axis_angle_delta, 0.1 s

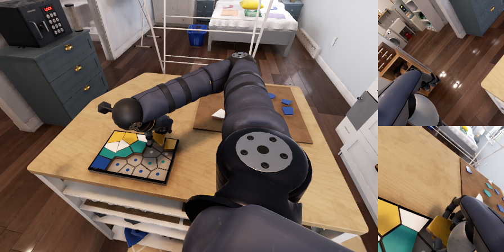R 383 -378 41, 0 0 -100, 10 -99 0, 25, tips 17 19 107, 16 74 108, 6 45 63, -10 43 56, -22 41 51. L 611 -8 232, 1 0 -100, -100 0 -1, 96, tips 15 12 123, 21 -106 124, 4 -106 125, -13 -107 122, -28 -104 102. Base. Head -61 44. Camera 90 -72 497, 35 -63 -70, -88 -48 0

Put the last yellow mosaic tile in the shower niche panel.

right position: 0.1 0.5 -0.6; rotation: 0.46 0.41 -0.78 0.7; gripper: 0.9; thumb: 0.0 0.8 -0.2; index: 0.1 -0.8 -0.2; middle: 0.0 0.0 0.0; ring: 0.0 0.0 0.0; little: 0.0 0.0 0.1
left position: 0.0 0.0 0.0; rotation: -0.25 0.96 -0.16 0.1
base: 0.0 0.0 0.0
head: 0.1 0.0
